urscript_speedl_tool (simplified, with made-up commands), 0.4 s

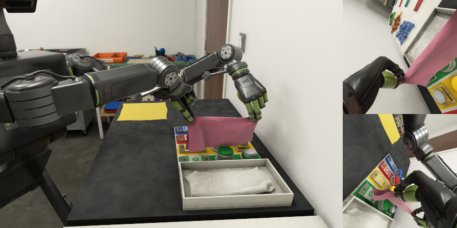R 55 316 726, 50 87 2, -4 0 100, 0, tips 15 39 126, 25 50 126, 8 52 127, -10 43 56, -22 42 51. L 267 319 733, 41 91 2, -4 -1 100, 0, tips 15 -40 125, 24 -53 125, 7 -52 127, -10 -43 55, -22 -42 51. Base. Camera 494, -1 38 92, 100 2 0

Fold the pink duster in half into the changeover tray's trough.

right: speedl(in_tool([0.028, -0.051, 0.055, 0.01, 0.04, 0.01]), a=5)
right: rq_move(253)
right: set_thumb([0.000, 0.000, 0.000])
right: set_index([0.000, 0.000, 0.000])
right: set_middle([0.000, 0.000, 0.000])
right: set_ring([0.000, 0.000, 0.000])
right: set_little([0.000, 0.000, 0.000])
left: speedl(in_tool([0.023, -0.050, 0.059, -0.01, 0.03, 0.00]), a=5)
left: rq_move(255)
left: set_thumb([0.000, 0.000, 0.000])
left: set_index([0.000, 0.000, 0.000])
left: set_middle([0.000, 0.000, 0.000])
left: set_ring([0.000, 0.000, 0.000])
left: set_little([0.000, 0.000, 0.000])
set_base([0.000, 0.000, 0.000])
